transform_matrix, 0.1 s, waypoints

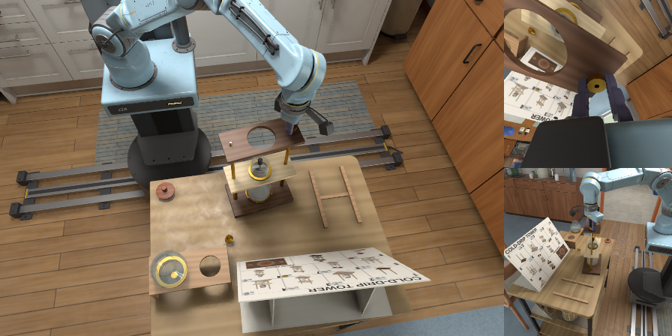R 521 449 1068, 0 0 -100, -77 64 0, 23. Base. Camera 1002 275 1742, -49 8 -87, 15 99 0
matrix: -0.639 -0.769 -0.003 0.521 -0.769 0.640 0.001 0.449 0.002 0.003 -1.000 1.068; gripper: 0.023
base: 0.000 0.000 0.000

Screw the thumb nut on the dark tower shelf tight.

matrix: -0.819 -0.574 -0.002 0.520 -0.574 0.819 -0.003 0.446 0.004 -0.001 -1.000 1.067; gripper: 0.013
